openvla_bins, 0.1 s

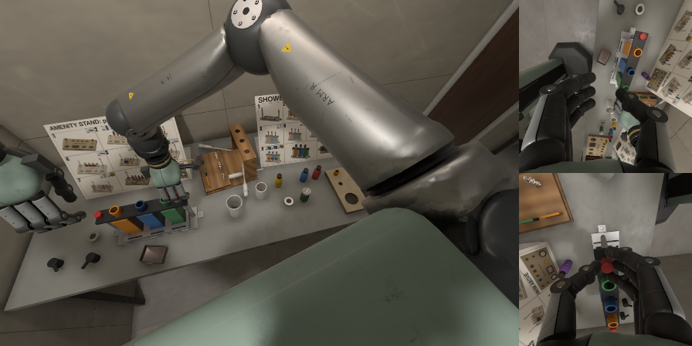R -254 62 645, 2 63 78, 23 75 -61, 15, tips 0 -15 145, 23 9 145, 0 17 146, -23 9 145. L -373 65 395, 0 57 82, -34 -77 53, 30, tips 0 24 145, 23 -23 146, 0 -23 146, -23 -22 146. Base. Head -26 55. Camera 743, 0 -57 -82

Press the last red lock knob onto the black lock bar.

128 128 128 128 128 128 1 128 127 128 128 128 128 128 128 128 128 129 128 128 128 128 128 128 128 60 128 128 128 128 128 128 128 128 128 128 128 128 128 128 128 128 128
